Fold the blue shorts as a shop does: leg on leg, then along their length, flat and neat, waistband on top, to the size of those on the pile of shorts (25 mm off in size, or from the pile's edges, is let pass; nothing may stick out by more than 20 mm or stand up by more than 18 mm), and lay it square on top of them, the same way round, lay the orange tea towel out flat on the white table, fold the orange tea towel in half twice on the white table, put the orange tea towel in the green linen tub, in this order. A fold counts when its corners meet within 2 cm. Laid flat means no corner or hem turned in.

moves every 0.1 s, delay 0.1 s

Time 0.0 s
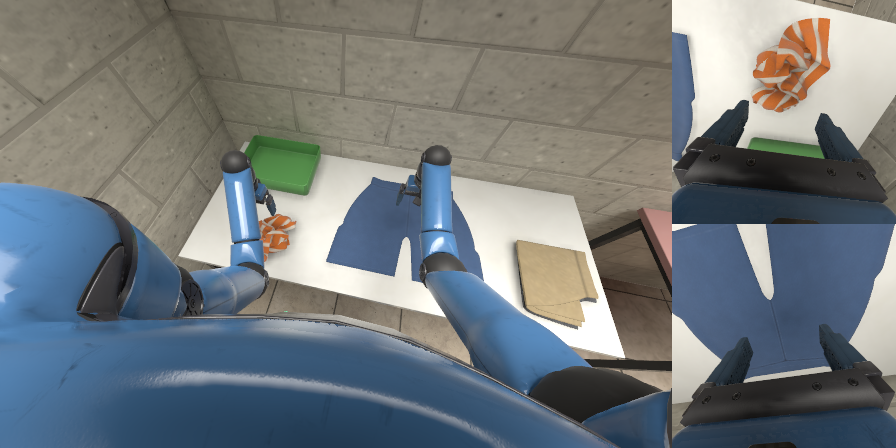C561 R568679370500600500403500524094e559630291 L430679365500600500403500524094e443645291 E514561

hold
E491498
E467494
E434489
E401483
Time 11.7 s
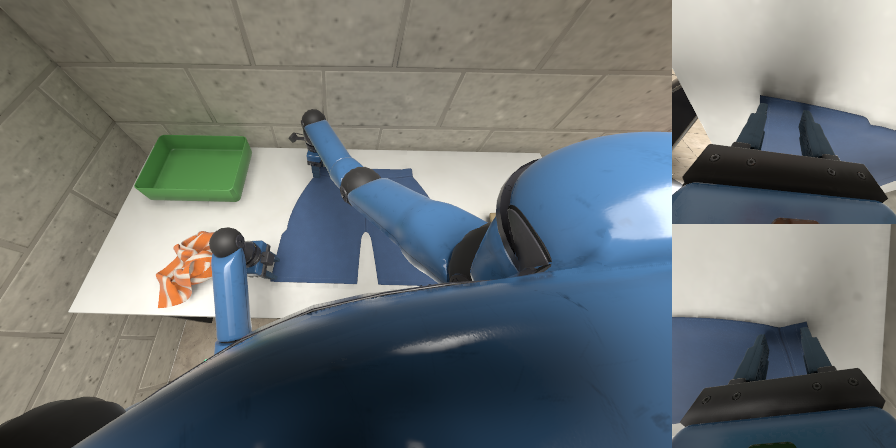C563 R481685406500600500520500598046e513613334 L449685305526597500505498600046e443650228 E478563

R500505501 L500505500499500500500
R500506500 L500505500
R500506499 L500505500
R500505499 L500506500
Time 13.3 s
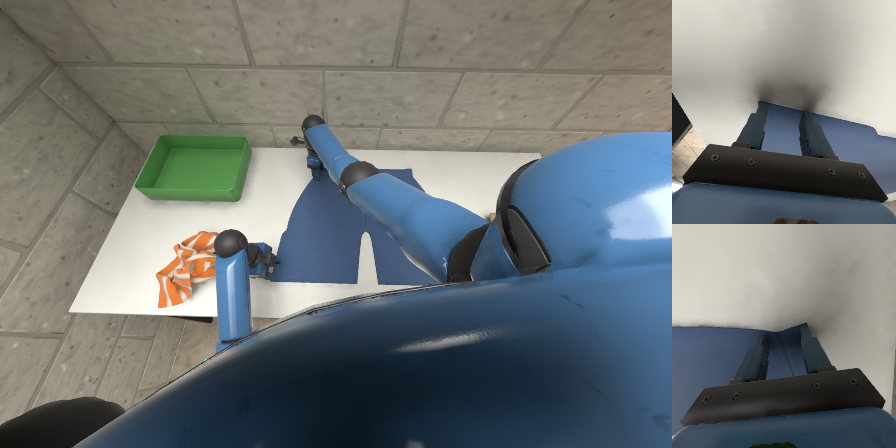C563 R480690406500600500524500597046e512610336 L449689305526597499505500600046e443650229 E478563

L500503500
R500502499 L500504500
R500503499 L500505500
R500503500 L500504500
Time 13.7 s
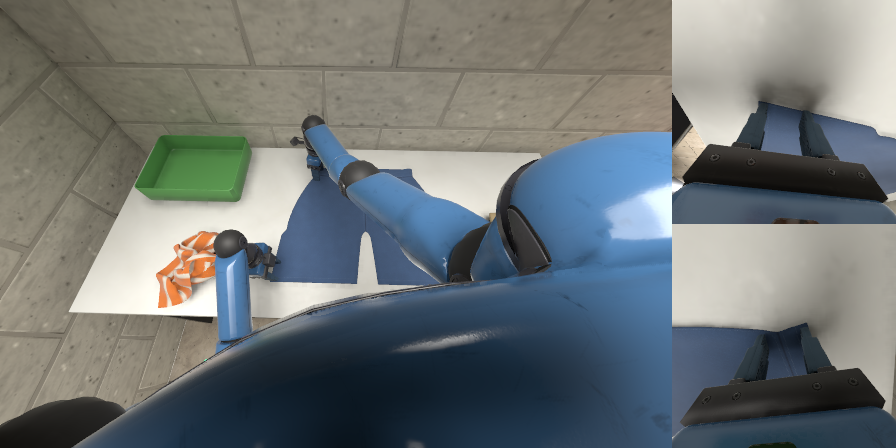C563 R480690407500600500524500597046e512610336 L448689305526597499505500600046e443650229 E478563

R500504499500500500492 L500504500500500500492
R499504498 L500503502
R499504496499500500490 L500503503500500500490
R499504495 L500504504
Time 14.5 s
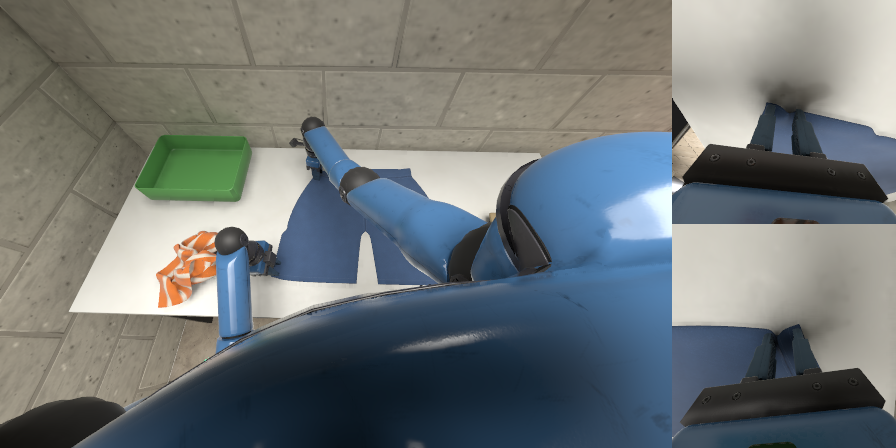C563 R480690405500600501524499597026e512613334 L449689307526597499505500600026e443650231 E478563

R499504495499500500490 L500503505500500500490
R499505495499500500490 L501503505
R499505495 L501503504500500500492
R499505496499500500491 L500503504501500500492
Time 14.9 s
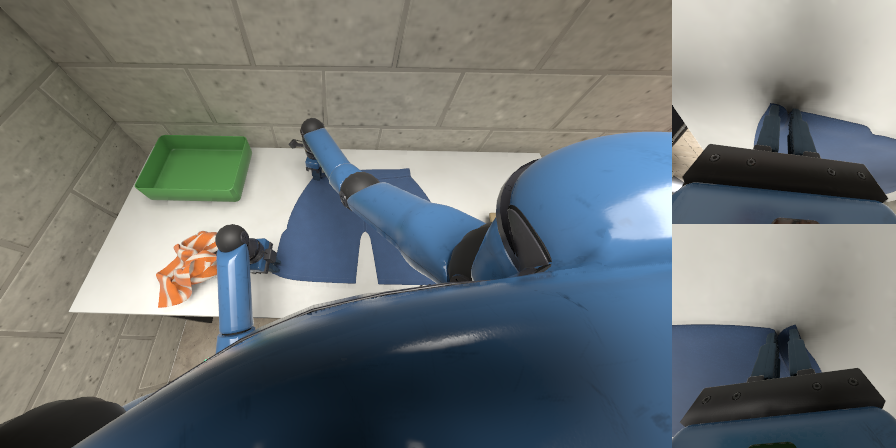C563 R479690404500600501524499597017e513615333 L449689309526597498505500600017e442650232 E478563

R499505496499500500491 L500504503501500500492
R500505497499500500491
R500505498 L500503502
hold
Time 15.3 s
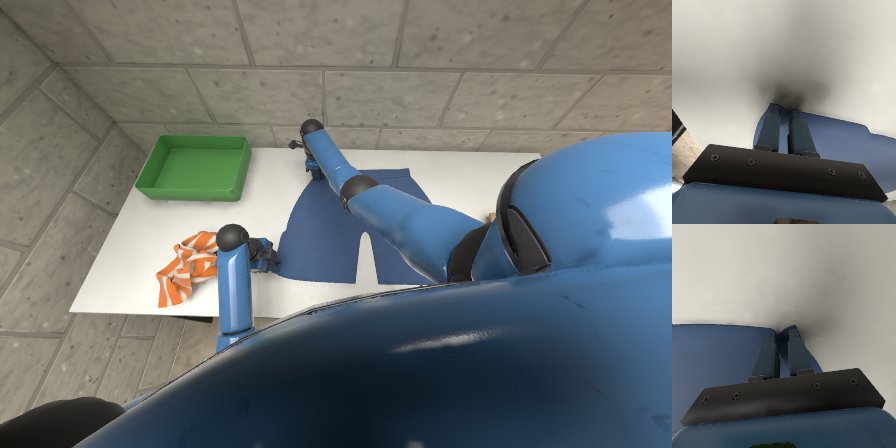C563 R479690403500600501524499597013e513616332 L449689309526597499505500600015e442650233 E478563

L500503502500500500495
hold
hold
hold
hold
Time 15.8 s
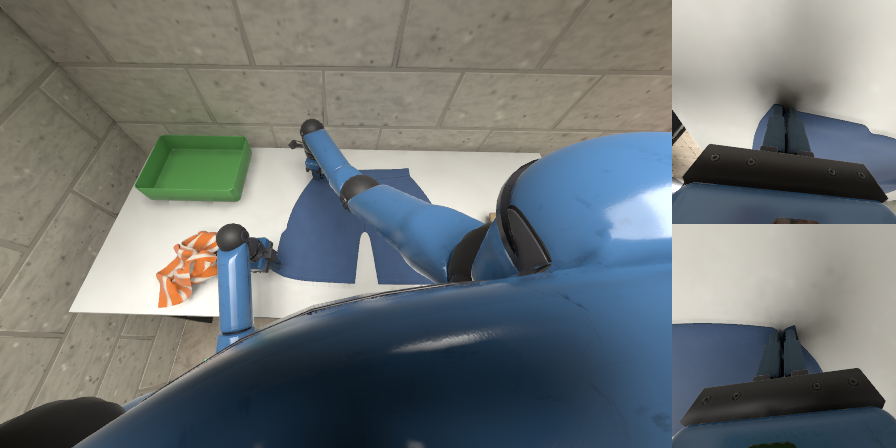C563 R479690403500600501524499597009e513616332 L449689310525597499505500600005e442650233 E478563

hold
hold
R501501498 L502497501501500500500
R502496498499500501500 L504490501503500501500
R503491499 L506482502505499502500
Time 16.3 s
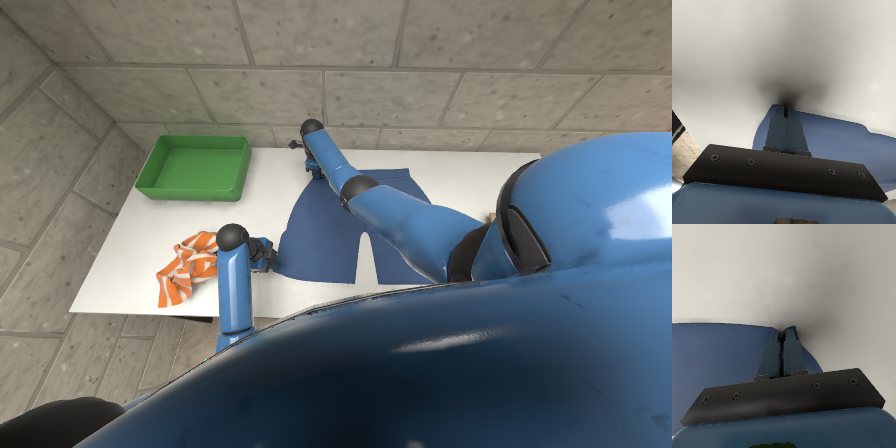C563 R479690402500600501524499597008e513617331 L449689310526597500505499600004e442650232 E478563

R504486500500500502500 L508477501507499503500
R505484500501499502495 L510477501508499503500
R506485499502499502500 L512477501510499503500
R507487500502499503500 L513478502511499504500
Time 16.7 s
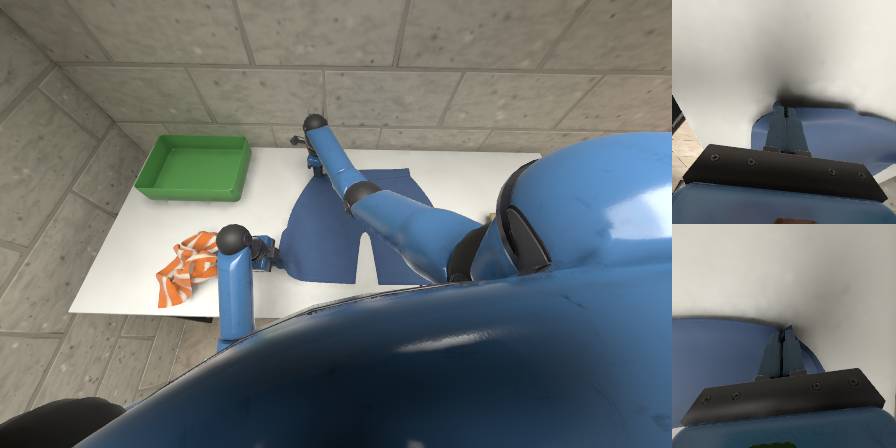C563 R481684402497600501523500597007e516620329 L452680310521597510504489599004e443650229 E478563

R508489500502498503500 L514479502511499504500
R508489501503498503500 L514479502510500503500
R508489501503499503500 L515479502510500503500
R508489501503499503500 L516481502510499504500
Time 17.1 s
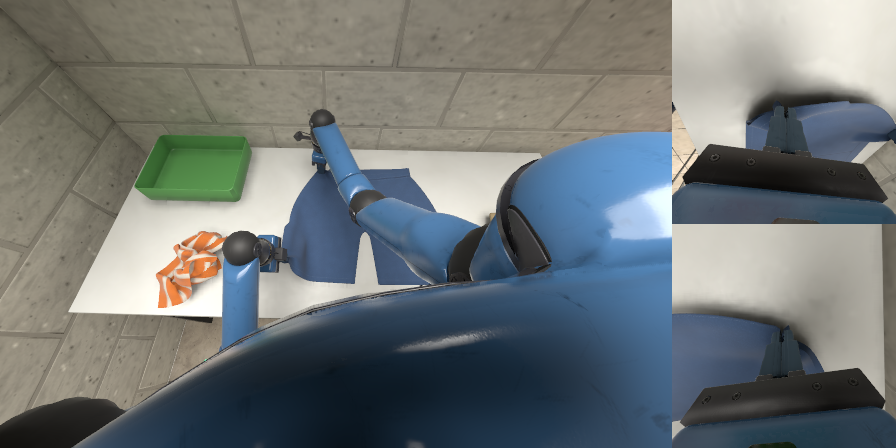C563 R484679402492600504521497598004e519625325 L458670311515595526504473596004e443650224 E478563

R508489500503498503500 L517482502509498503500
R509489500503498503500 L517482501508499502500
R510490500503498503500 L518482501507499503500
R510490500502498503500 L519483501507498503500
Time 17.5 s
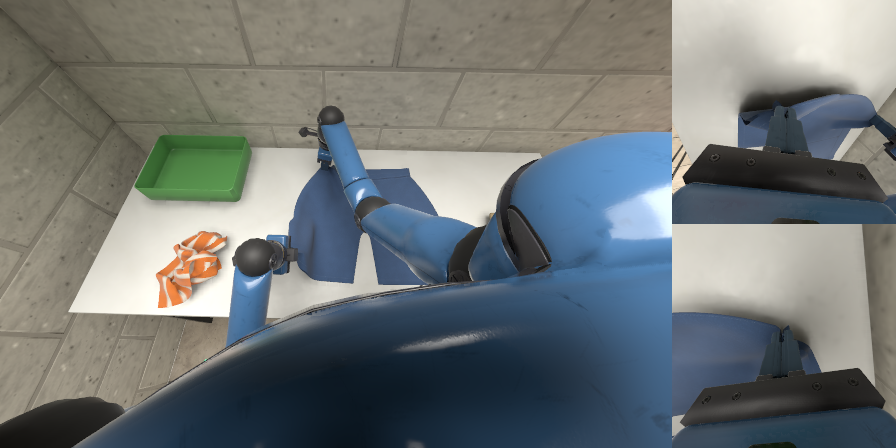C563 R488674402487599509518494598004e523628323 L466662312510592539504461592004e442650223 E478563

R509491500502498503500 L519484501507499502500
R509492501503498503500 L518485500506499502500
R509493500503498503500 L517487500506499502500
R507494500 L514490500505499502500
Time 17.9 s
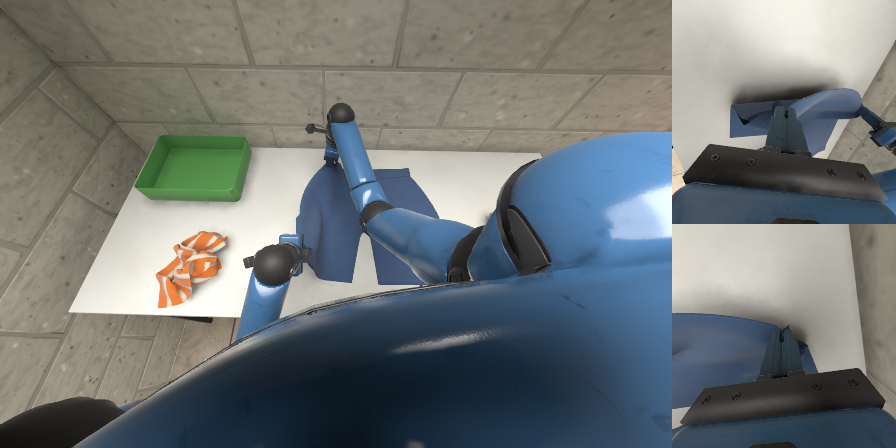C563 R492670402482598512516491598004e526630321 L474655312505587548503452587004e442650225 E478563

R505495500501499501500 L511493500503500501500
L506496500502500500500
R501500500
R500500500
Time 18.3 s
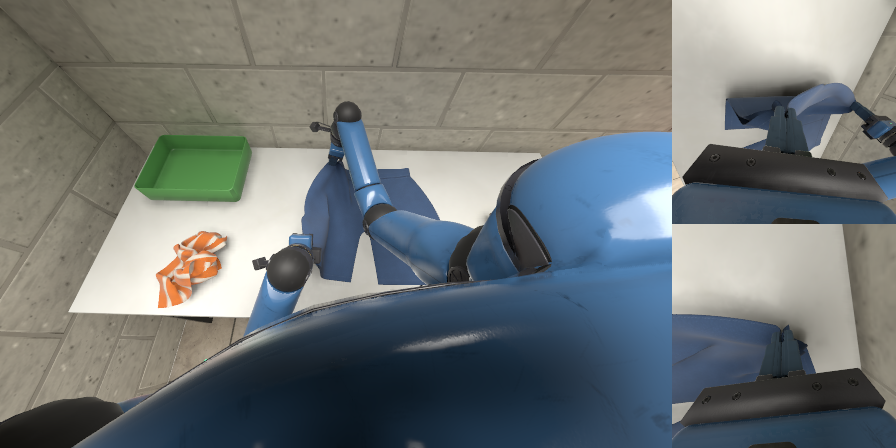C563 R495668402480597514515489598004e528631320 L479651312503585553504447585004e443650227 E478563

hold
L500500500
hold
hold
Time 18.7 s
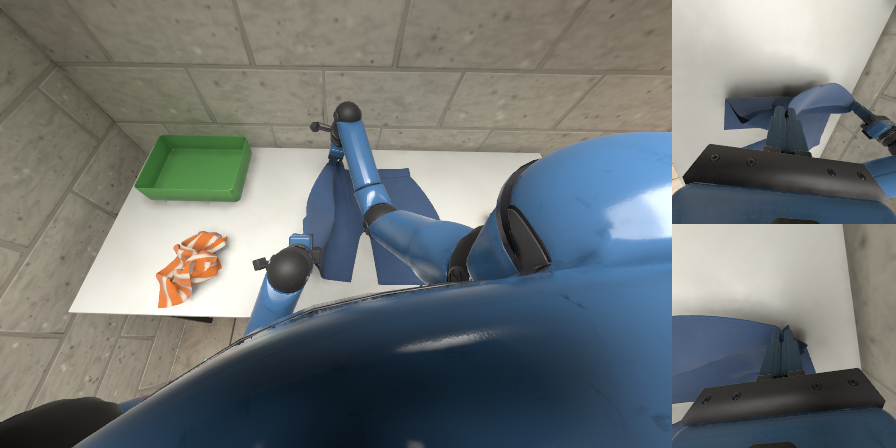C563 R495668402480597513515489598004e528631320 L479651312503585553503447585004e443650227 E478563

hold
hold
hold
hold
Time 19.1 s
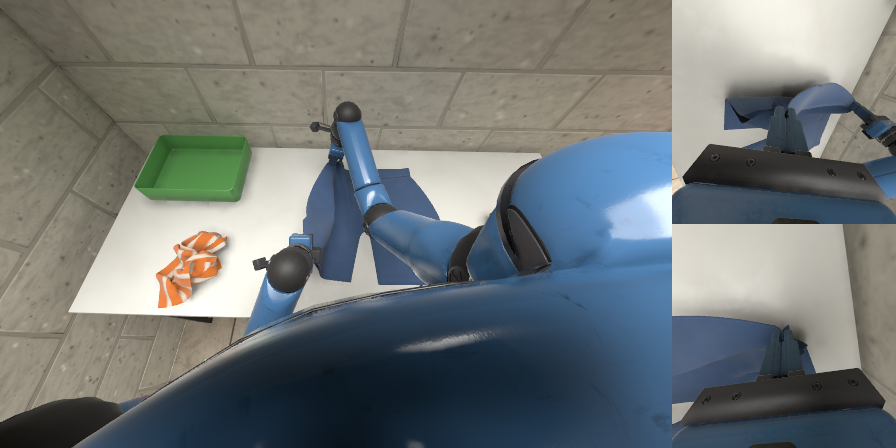C563 R495668402480597513515489598004e528631320 L479651312503585553503447585004e443650227 E478563

hold
hold
hold
R500496500e500497499 L500496500e500496501
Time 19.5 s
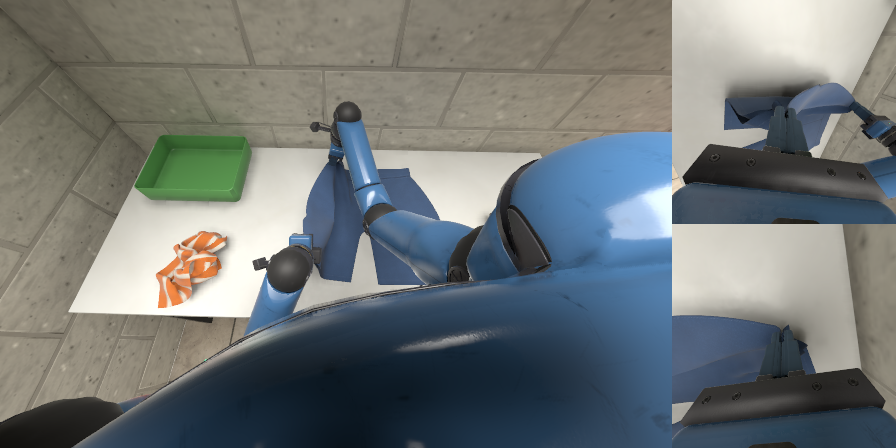C563 R495668402480597513515489598004e528631320 L479651312503585553503447585004e443650227 E478563

R500488500e500489499 L500488500e500488501
R500481500e500482500 L500481500e500482501
R500478500e500480500 L500478499e501480501
R500479499e500481499 L500480499e500480500
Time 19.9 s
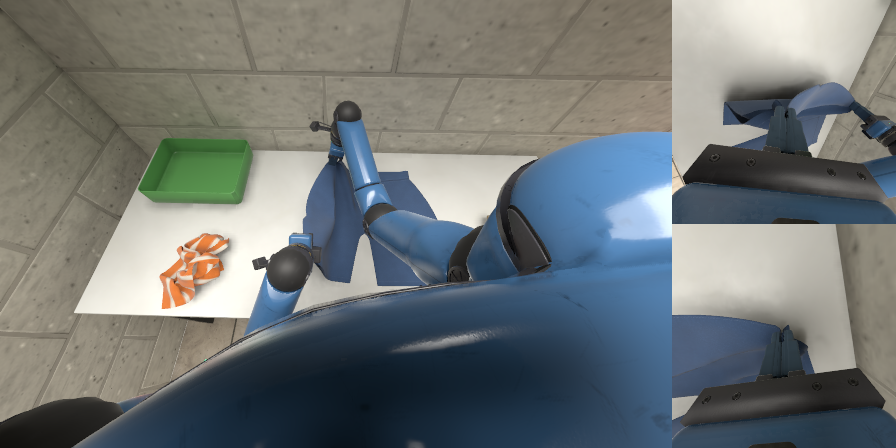C563 R495668402480597513515489598004e528632320 L479651312503585553503447585004e443651227 E478563

R500484500e501483499 L500485499e499482498
R500493500e500491499 Le499490498
L500499500
hold
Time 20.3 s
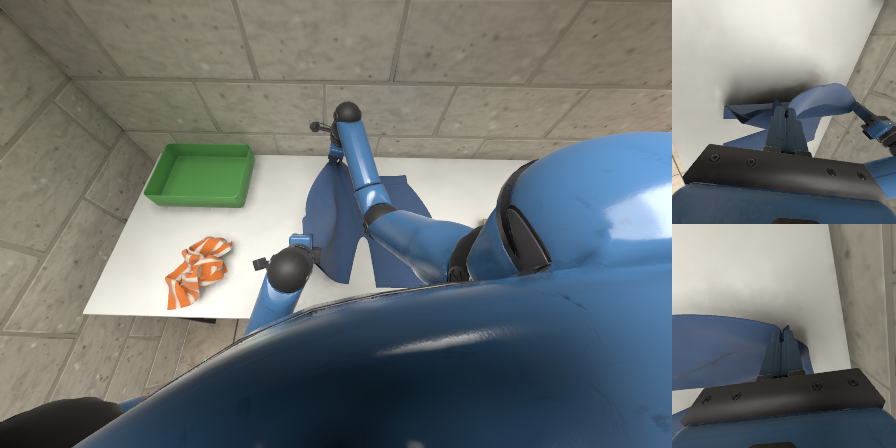C563 R495668402480597513515489598004e528631320 L479652312503585553504447585004e443650227 E478563

hold
hold
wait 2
R501499500501499504500 L501499499501499502500
R502499501501498508500 L502498499501498503500
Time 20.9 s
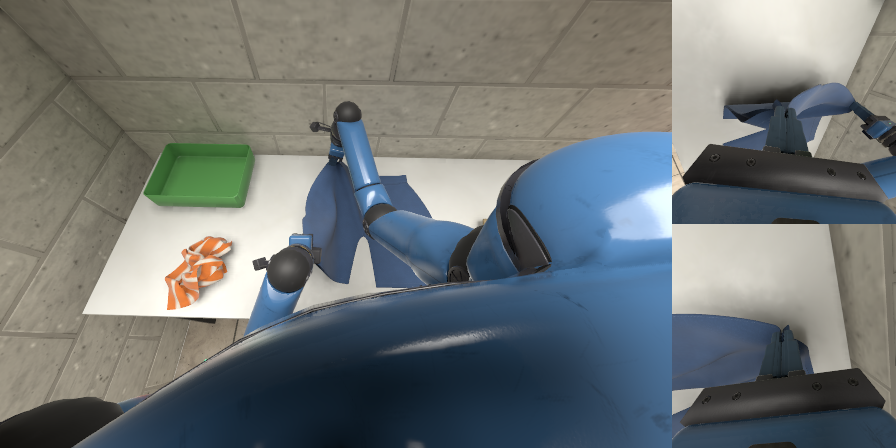C563 R495668402480597513515489598004e528631320 L479651312503585553503447585004e443650227 E478563

R504499502501497512500 L503498499501497504500
R505499502501497515500 L504499498502496505500
R505498502500497515500
R504497502500497514500
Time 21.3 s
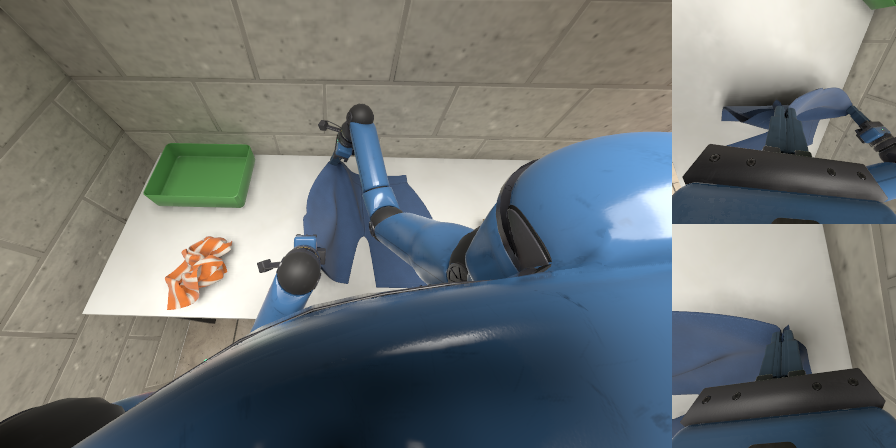C563 R496668403463592514513490599004e533633319 L480651311495583555503445584004e444650228 E478563

R502498501501498509500 L499499500500500500500
hold
hold
hold
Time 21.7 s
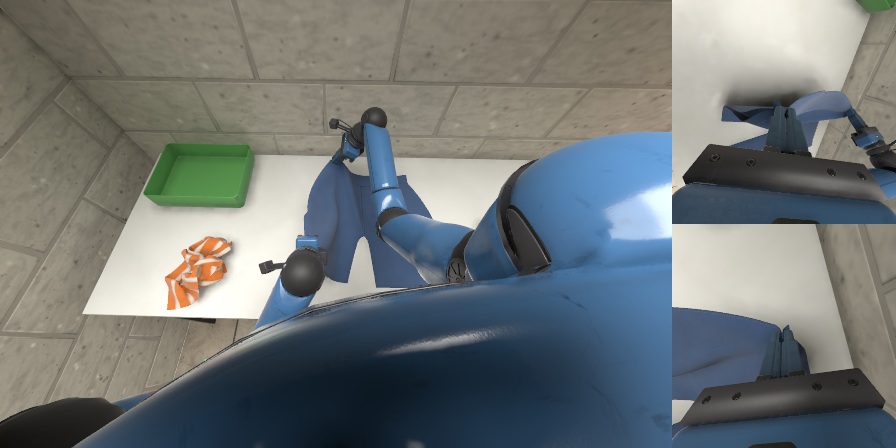C563 R497667403451586513511492599004e536634318 L480651311494583555503445583004e444650228 E478563

hold
hold
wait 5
R499500500
R497500500 L498500500 B499499500
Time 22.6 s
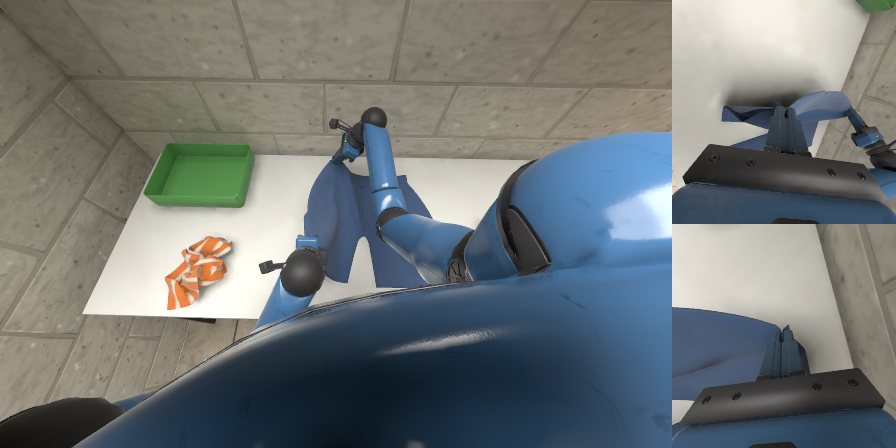C563 R497667403451586513511492599004e536634318 L480651311494583555503445583004e444650228 E478563

R495500500 L496500500 B498497499
R494499500 L494499499 B498495498
R492499500500499500500 L493499499500499501500 B497494498
R490500501 L492499501 B496493498
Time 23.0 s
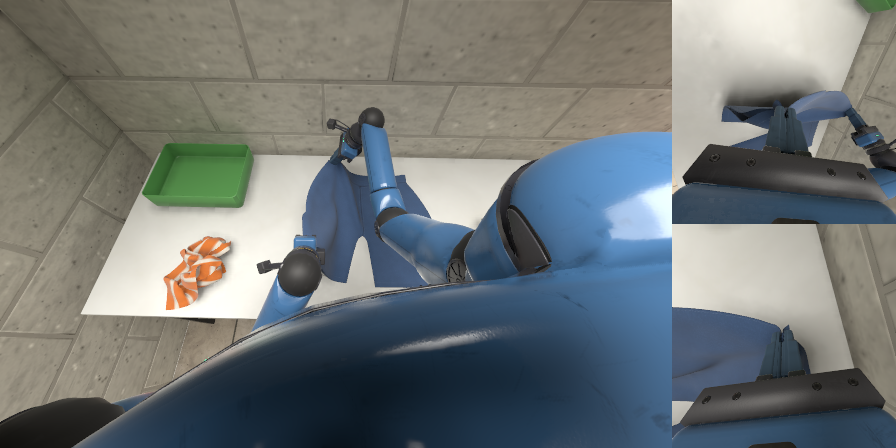C563 R495667403451586513511492599004e536633319 L478651311495583555503445583004e444650228 E478563

R487499501 L489499501 B495492497
R485498501 L487500500 B495491497
R484499500500499500500 L486500500500499500500 B495490497
R482499500 L485499500 B494489496
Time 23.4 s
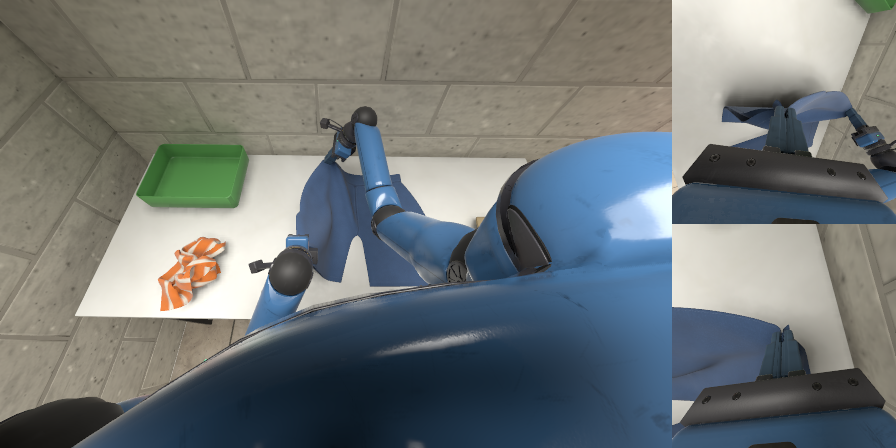C563 R489667404451586512510492599004e533632320 L473651312493583555503445584004e442650226 E478563

R481500501 L484499500500499500500 B493488495
R480500501500499501500 L483500500 B493487495
R480498501 L483500500501499500500 B493487496
R479499501501499500500 L481499500501498500500 B492487496
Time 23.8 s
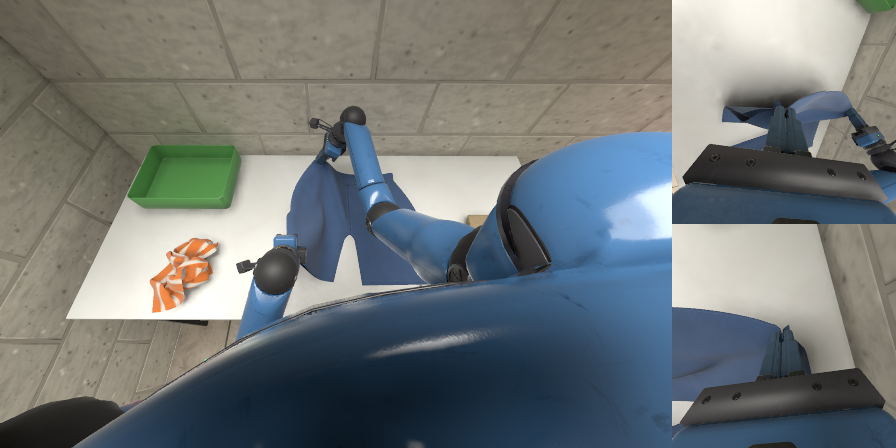C563 R481668404451586511509492599004e529631321 L466651312493584555502445584004e441650223 E478563

R477500500 L480499500 B492486495
R477499500500499500500 L481499499500499501500 B492486495
R478499501500498500500 L481500500500499501500 B492486495
R479500501 L482500500500499500500 B492486495
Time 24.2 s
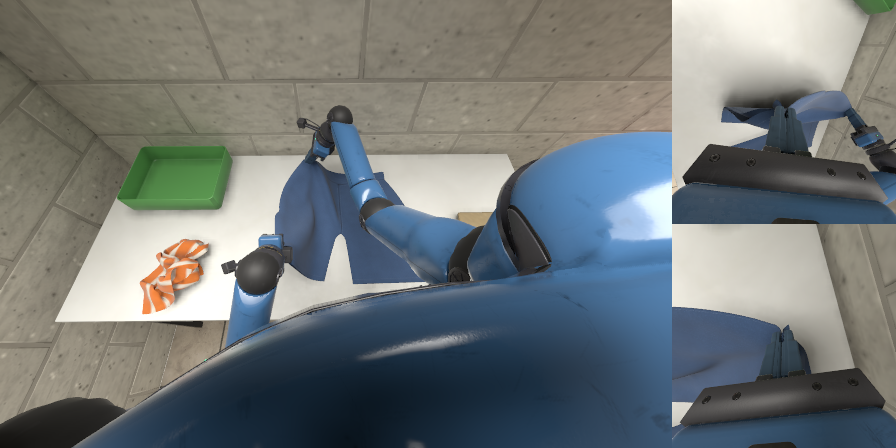C563 R471667405450586511507492599004e525628323 L458651312492583555500445583004e441649220 E478563

R479499500 L482499499500499500500 B493486495
R479499500500499500500 L482499499500499500500 B493487495
R480499501 L482500500 B493488496
R481499500501499500500 L484500500500499500500 B493488496
